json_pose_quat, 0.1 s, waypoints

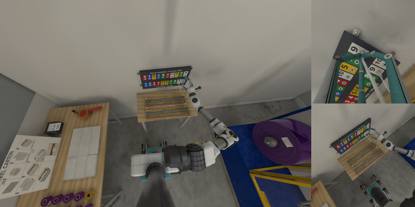R 726 -383 285, 100 4 -7, -7 0 -100, 4, tips 0 -11 200, 6 -3 192, -7 -3 193. Base. Camera 37 -17 1137, 45 -3 -89, -9 -100 -1
{"arm": {"position": [0.726, -0.383, 0.285], "rotation": [0.492, -0.529, 0.506, -0.471], "gripper": 0.004, "thumb": [0.000, -0.011, 0.200], "index": [0.006, -0.003, 0.192], "middle": [-0.007, -0.003, 0.193]}, "base": [0.000, 0.000, 0.000]}

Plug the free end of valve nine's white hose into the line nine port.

{"arm": {"position": [0.736, -0.384, 0.285], "rotation": [0.489, -0.531, 0.509, -0.468], "thumb": [0.000, 0.001, 0.197], "index": [-0.009, -0.005, 0.189], "middle": [0.012, -0.006, 0.187]}, "base": [0.000, 0.000, 0.001]}
